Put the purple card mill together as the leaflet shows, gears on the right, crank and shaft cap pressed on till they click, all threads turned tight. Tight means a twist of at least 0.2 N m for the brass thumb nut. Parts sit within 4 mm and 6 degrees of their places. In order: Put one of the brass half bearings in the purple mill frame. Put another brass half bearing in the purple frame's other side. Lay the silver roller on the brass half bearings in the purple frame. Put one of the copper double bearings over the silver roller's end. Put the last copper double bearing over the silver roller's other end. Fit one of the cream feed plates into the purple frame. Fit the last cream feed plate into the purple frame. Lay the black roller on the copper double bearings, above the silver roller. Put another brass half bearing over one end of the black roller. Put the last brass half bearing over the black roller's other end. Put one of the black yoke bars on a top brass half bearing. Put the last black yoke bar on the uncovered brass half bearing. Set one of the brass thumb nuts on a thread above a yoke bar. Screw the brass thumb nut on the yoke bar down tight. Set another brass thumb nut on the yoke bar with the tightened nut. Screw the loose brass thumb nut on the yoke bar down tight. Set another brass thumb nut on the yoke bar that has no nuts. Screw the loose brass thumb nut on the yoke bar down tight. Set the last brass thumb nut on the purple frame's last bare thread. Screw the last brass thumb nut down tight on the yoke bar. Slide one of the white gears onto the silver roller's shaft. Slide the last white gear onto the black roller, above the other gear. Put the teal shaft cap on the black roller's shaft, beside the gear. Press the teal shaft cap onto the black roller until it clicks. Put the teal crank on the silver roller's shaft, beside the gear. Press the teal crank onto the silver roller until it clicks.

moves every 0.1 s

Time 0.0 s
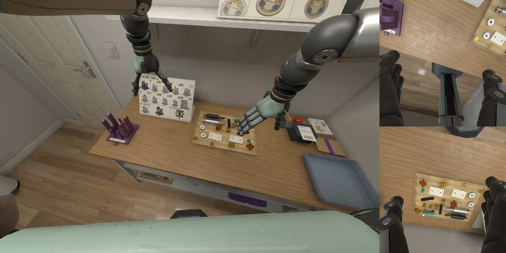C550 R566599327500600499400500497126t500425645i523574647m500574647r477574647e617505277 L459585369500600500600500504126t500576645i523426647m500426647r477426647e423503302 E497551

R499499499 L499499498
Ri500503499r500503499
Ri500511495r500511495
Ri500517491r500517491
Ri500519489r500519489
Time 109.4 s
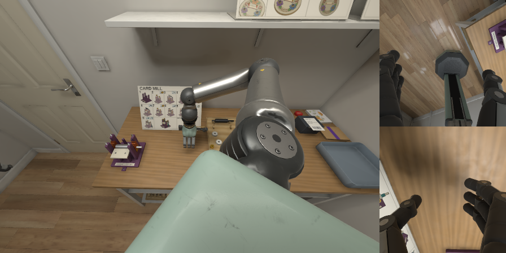C547 R502659364501600506495506400068t500456645i523542647m500542647r477542647e568557359 L361586273500600499560500580126t500576645i523426647m500426647r477426647e392503204 E446548

R563499505498501499500
R563499505e554508460
R565499506e547499458
R565498506499500499500e540492459
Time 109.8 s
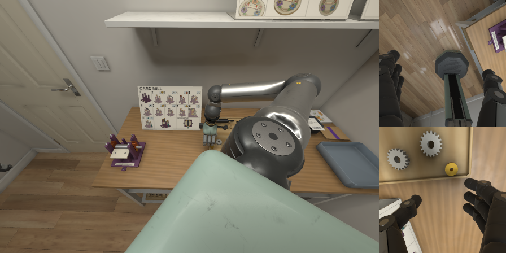C547 R529659367501600504495504400068t500456645i523542647m500542647r477542647e593560340 L361586273500600499560500580126t500576645i523426647m500426647r477426647e392503205 E446548

R564498506e533486462
R563498507499501500500
R565498506
R564499505499500500500
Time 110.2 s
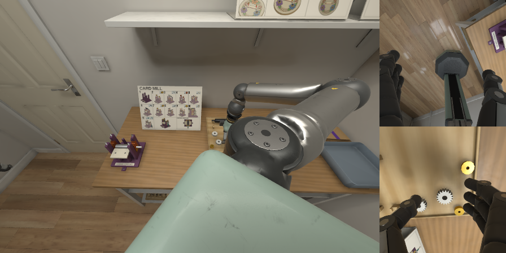C547 R557658370500600501494501400068t500456645i523542647m500542647r477542647e606555323 L360586273500600499560500580126t500576645i523426647m500426647r477426647e392503205 E446548

R564499505499500499500e513494474
R563498506499501499500e510498478
R562499505499501500500
R560499505499500500500
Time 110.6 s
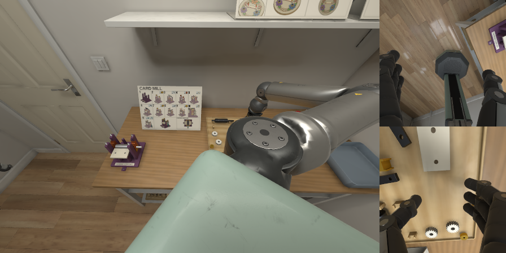C547 R585658372500600499493499400068t500456645i523542647m500542647r477542647e610552312 L360586273500600499560500580126t500576645i523426647m500426647r477426647e392503205 E446548

R549498504
R534498502
R517499500500501499500
R505499499
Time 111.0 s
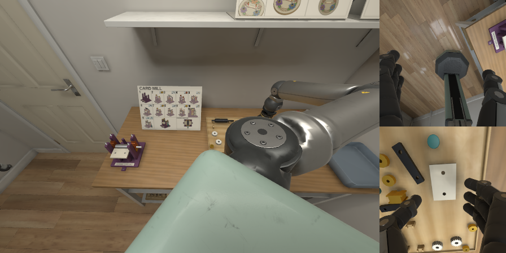C547 R600658374500600499493499400068t500456645i523542647m500542647r477542647e611550311 L360586273500600499560500580126t500576645i523426647m500426647r477426647e392503205 E446548

R500499499500500500500
hold
hold
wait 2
R499499498
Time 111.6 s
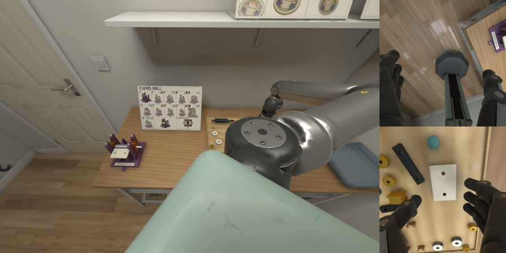C547 R601658374500600498493498400068t500456645i523542647m500542647r477542647e611550311 L360586273500600499560500580126t500576645i523426647m500426647r477426647e392503205 E446548

Re501504499
hold
R500499498
hold
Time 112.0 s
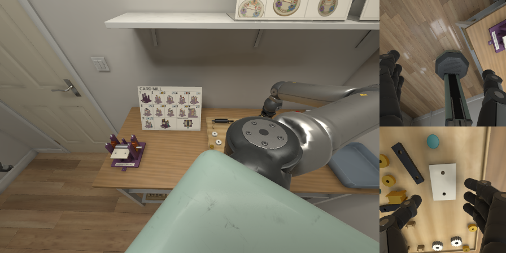C547 R600659374500600498493498400068t500456645i523542647m500542647r477542647e611551310 L360586273500600499560500580126t500576645i523426647m500426647r477426647e391503205 E446548

hold
R500508496
R499517494
R499519495
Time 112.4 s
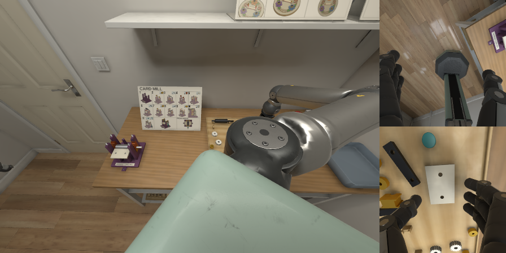C547 R600664373500600498493498400068t500456645i523542647m500542647r477542647e611553311 L360586273500600499560500580126t500576645i523426647m500426647r477426647e392503205 E446548

R500518496
R500515497
R500513498
R500512499
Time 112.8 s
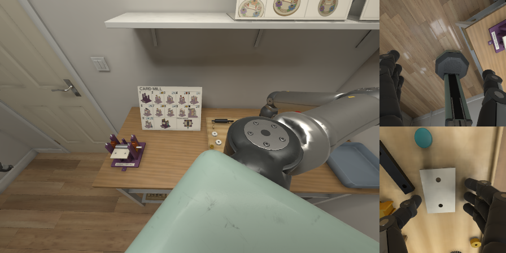C547 R600671372500600498493498400068t500456645i523542647m500542647r477542647e610555313 L360586273500600499560500580126t500576645i523426647m500426647r477426647e392503205 E446548

R501511498e499508504
R500506499
hold
R500500499
hold
Rt500502500i500498500m500498500r500498500
Rt500505500i500495500m500495500r500495500
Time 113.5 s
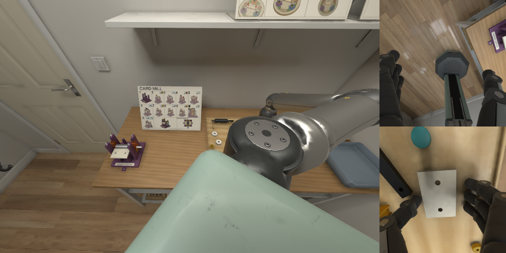C547 R600673372500600498493498400068t500456645i523542647m500542647r477542646e610557314 L360586273500600499560500580126t500576645i523426647m500426647r477426647e392503205 E446548

R500500499500501500500
Rt500505500i500495500m500495500r500495500
Rt500505500i500495500m500495500r500495500
Rt500505500i500495500m500495500r500495500
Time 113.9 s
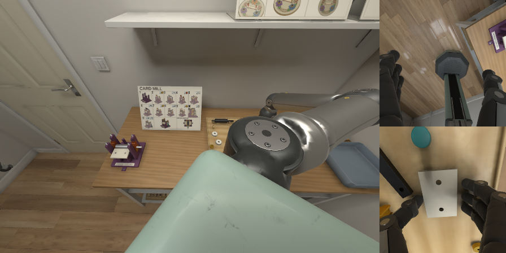C547 R600673372500600498492498400061t500459645i523537647m500537647r477538646e610557314 L360586273500600499560500580126t500576645i523426647m500426647r477426647e392503205 E446548

Rt500505500i500495500m500495500r500495500
Rt500505500i500495500m500495500r500495500
Rt500505500i500495500m500495500r500495500
Rt500501500i500499500m500495500r500495500
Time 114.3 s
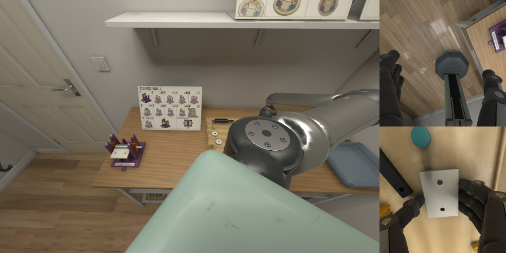C547 R600673372500600498492498400053t500461645i523532647m500532647r477532647e610557314 L360586273500600499560500580126t500576645i523426647m500426647r477426647e392503205 E446548

Rm500495500r500495500
Rt500503500i500498500m500499500r500499500
Rt500507499i500496499m500498499
Rt500509499i500495499m500497499r500498500
Ri500496499
Rr500496499
hold
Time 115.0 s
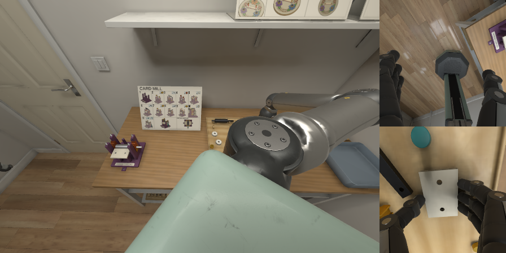C547 R600673372500600498492498400052t500462645i523531647m500532646r477531646e610557314 L360586273500600499560500580126t500576645i523426647m500426647r477426647e392503205 E446548

hold
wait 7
R500498498500499500500
R500496498
R501493499
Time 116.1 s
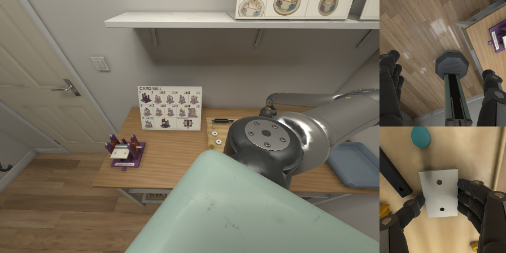C547 R600672372500600498493498400052t500462645i523531647m500532646r477531646e610556313 L360586273500600499560500580126t500576645i523426647m500426647r477426647e392503205 E446548

R500491499
R500493498
hold
hold
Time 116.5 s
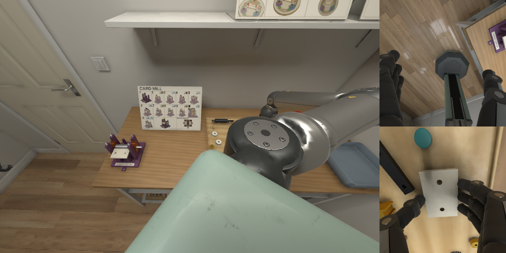C547 R600670372500600498493498400052t500462645i523531647m500532646r477531646e610555313 L360586273500600499560500580126t500576645i523426647m500426647r477426647e392503205 E446548

hold
R498489499
R492479497
R473482493499500500500e501497498
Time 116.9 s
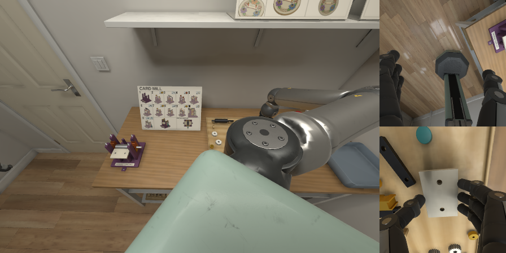C547 R597665371500600498493498400052t500462645i523531647m500532646r477531646e611553311 L360586273500600499560500580126t500576645i523426647m500426647r477426647e392503205 E446548

R453490490e499504504
R442494489499500500500e496504511
R439496488e493503517
R439496487498499500500e490507523
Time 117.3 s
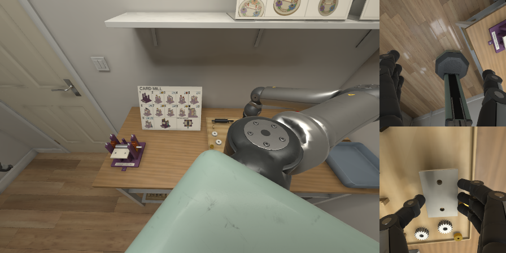C547 R572663367501600496493497400052t500462645i523531647m500532646r477531646e609554315 L360586273500600499560500580126t500576645i523426647m500426647r477426647e392503205 E446548

R440495487
R440494488499500501500
R440493489498500501500
R439490492
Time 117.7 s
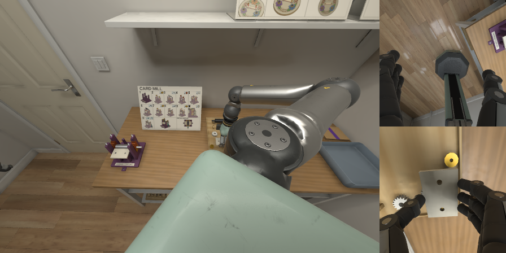C547 R546660362500600494494494400051t500462645i523531647m500532646r477531646e602556328 L360586273500600499560500580126t500576645i523426647m500426647r477426647e392503205 E446548

R439488495498499501500
R440485497
R441483499
R442481501499500501500
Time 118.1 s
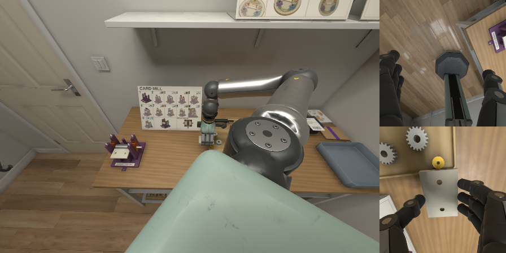C547 R520654362500600493495493400051t500462645i523531647m500532646r477531646e588557345 L361586273500600499560500580126t500576645i523426647m500426647r477426647e392503205 E446548

R442480502498499501500
R442479503498499500500
R442479503498500500500
R442479503e447494525
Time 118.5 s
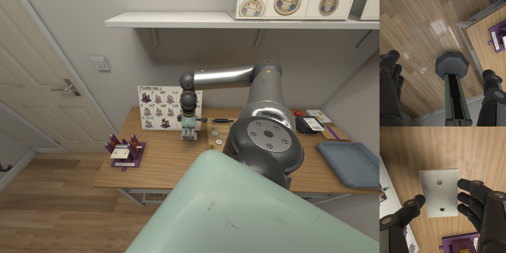C547 R494645364500599490495490401051t500462645i523531647m500532646r477531646e567557359 L361586273500600499560500580126t500576645i523426647m500426647r477426647e392503205 E446548

R441479503499499501500e443486521 Le500501504
R442479502e440476515
R444479503499499500500e441469510
R443478503e439466504
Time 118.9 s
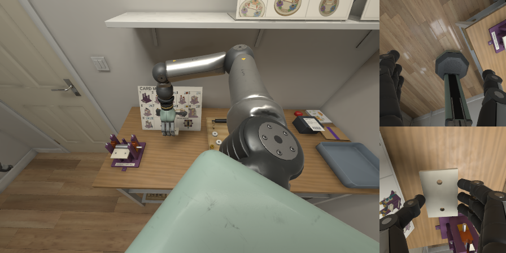C547 R469636366500599488497488401051t500462645i523531647m500532646r477531646e542547366 L361586273500600499560500580126t500576645i523426647m500426647r477426647e392503204 E446548

R443478503499500501500e439467498
R443478504499500501500e440475494
R443479504499499501500e440485491
R444480503499499500500e441490487
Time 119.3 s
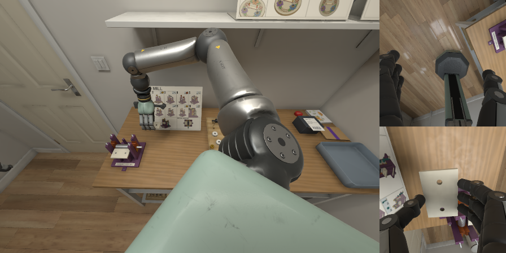C547 R444627368500599486497486401051t500462645i523531647m500532646r477531646e517536365 L361586273500600499560500580126t500576645i523426647m500426647r477426647e393503204 E446548

R443480502499500500500e436485479
R442484501499500501500e434487473
R443490498499499501500e435500470
R450509490
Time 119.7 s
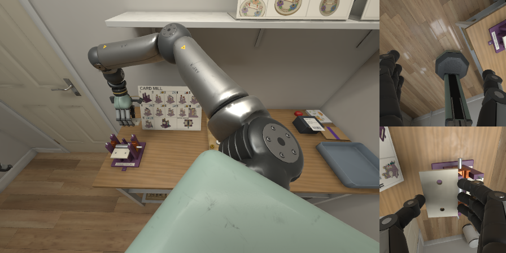C547 R418621368500599484498484401051t500462645i523531647m500532646r477531646e490532354 L361586273500600500560500580126t500576645i523426647m500426647r477426647e393503204 E446548

R460527485
R472530486499500501500
R483522489
R494511494
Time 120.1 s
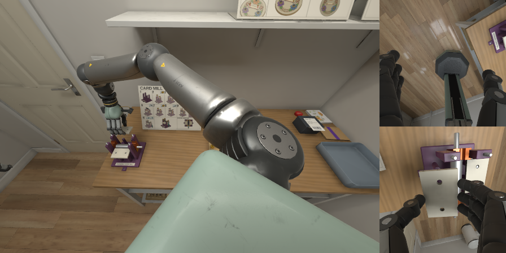C547 R407633363500598482498482402051t500462645i523531647m500532646r477531646e475541346 L361586273500600499560500580126t500576645i523426647m500426647r477426647e393503204 E446548

R500503497
hold
hold
hold
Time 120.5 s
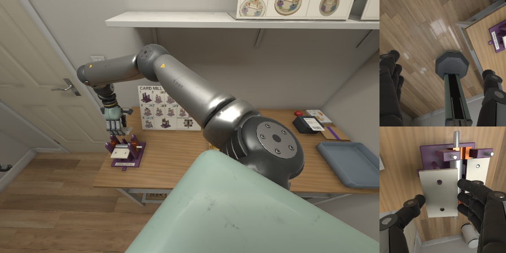C547 R406633363499598483498483402051t500462645i523531647m500532646r477531646e475542346 L361586273500600500560500580126t500576645i523426647m500426647r477426647e393503204 E446548

hold
R502499499
R503499499
hold
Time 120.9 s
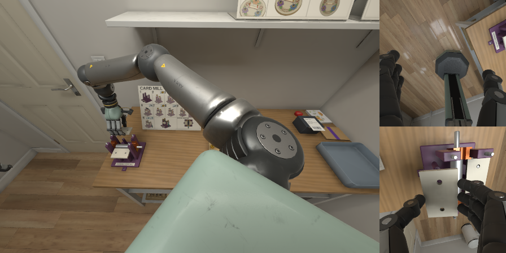C547 R407633363499598483498483402051t500462645i523531647m500532646r477531646e475542347 L361586273500600500560500580126t500576645i523426647m500426647r477426647e393503204 E446548

hold
hold
R502506497501500498500
R502514495502501497500
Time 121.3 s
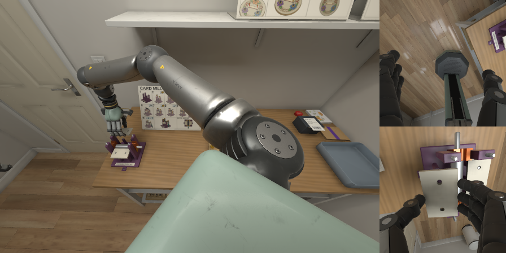C547 R407635362501599483498483401051t500462645i523531647m500532646r477531646e474542346 L361586273500600500560500580126t500576645i523426647m500426647r477426647e393503204 E446548

R502520496
R502522498
R502522499
R502517499
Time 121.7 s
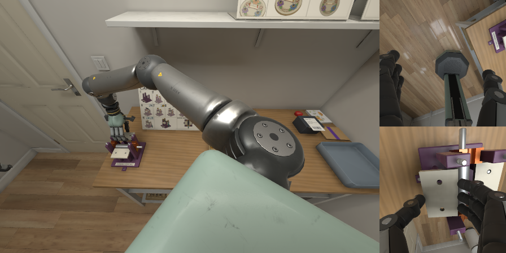C547 R407645362502599484497484401051t500462645i523531647m500532646r477531646e473548345 L361586273500600500560500580126t500576645i523426647m500426647r477426647e393503204 E446548

R502510499
hold
hold
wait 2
R501500499
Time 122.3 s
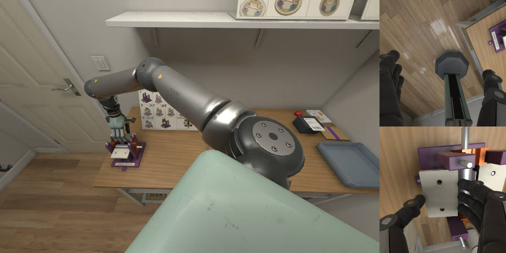C547 R407646362502599484497484401051t500462645i523531647m500532646r477531646e472550345 L361586273500600500560500580126t500576645i523426647m500426647r477426647e393503204 E446548

R501502499
R501503499
R502503499
R502504499
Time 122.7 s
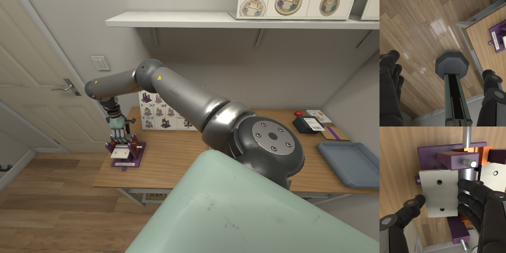C547 R407648362502599484497484401051t500462645i523531647m500532646r477531646e472551345 L361586273500600500560500580126t500576645i523426647m500426647r477426647e393503204 E446548

R502504499
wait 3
Rt500504500i500498500m500498500r500498500
Rt500499500i500499500m500499500r500499500
Ri500501500m500501500r500501500
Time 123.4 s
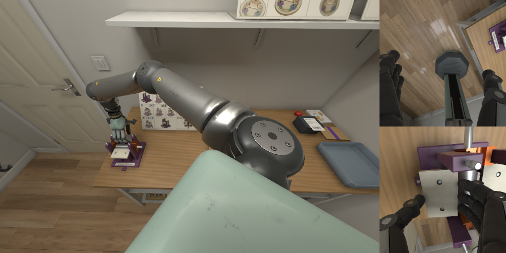C547 R407649362502599484497484401052t500462645i523532647m500532647r477532646e472552345 L361586273500600500560500580126t500576645i523426647m500426647r477426647e393503204 E446548

Ri500501500m500501500r500501500
R502500499t500499500i500502500m500502500r500502500
R502498499i500502500m500502500r500502500
R502486499t500495500i500505500m500506500r500505500
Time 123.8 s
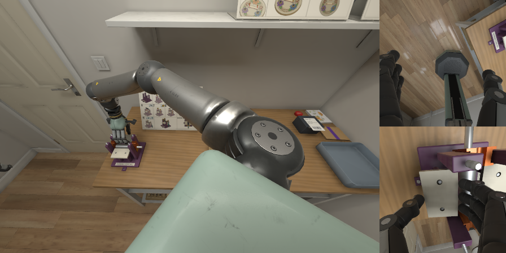C547 R407649362502599484497484401055t500460645i523533647m500533647r477533646e472551345 L361586273500600500560500580126t500576645i523426647m500426647r477426647e393503204 E446548

R502473498t500494500i500509500m500509500r500508500
R508464498t500495500r500508500
R518464497t500498500
R537479496501500500500e539479525
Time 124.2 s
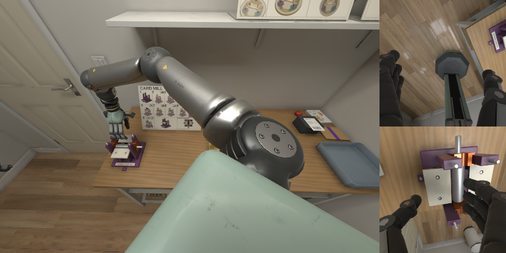C547 R410636362502599485497485401068t500456645i523541647m500541647r477541646e478542349 L361586273500600500560500580126t500576645i523426647m500426647r477426647e393503204 E446548

R555497494t500501500e554487532
R564505494501500500500
R565505494
R563505494501500500500
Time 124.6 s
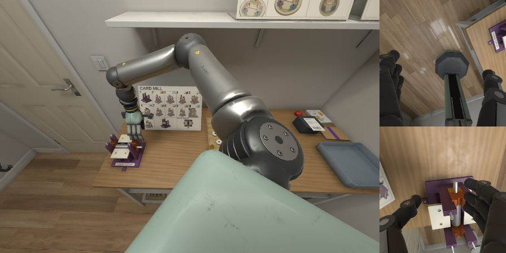C547 R436636360501599487497487401068t500456645i523542647m500542647r477542646e504539362 L361586273500600499560500580126t500576645i523426647m500426647r477426647e393503204 E446548

R562505493
R563505493501500500500e557504509
R563506493e555505504
R563505493501499500500
